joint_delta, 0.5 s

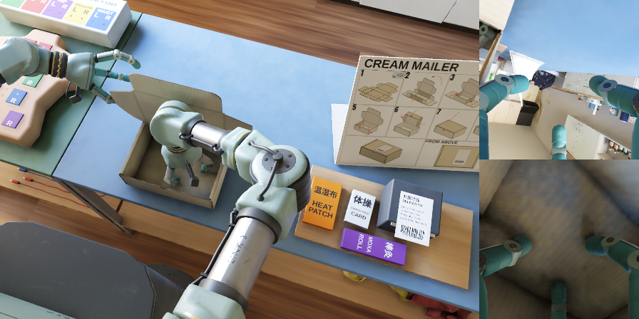R joints 76 15 -106 86 100 -82 -2, 485 -43 17, 0 0 -100, -18 98 0, 66, tips 0 -42 146, 36 20 146, -35 19 146. L joints 56 42 -66 73 135 -50 -96, 626 146 137, 34 -81 -47, 45 58 -67, 74, tips 0 45 147, 39 -22 147, -38 -22 147. Torso joints 348. Base. Camera 166 -278 921, 39 11 -92, 29 -96 1

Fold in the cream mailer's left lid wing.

R484498499485489511484502t500502501i500501502m497503502 L491521496540486521512501t500499500i499500500m500500500 B500500500
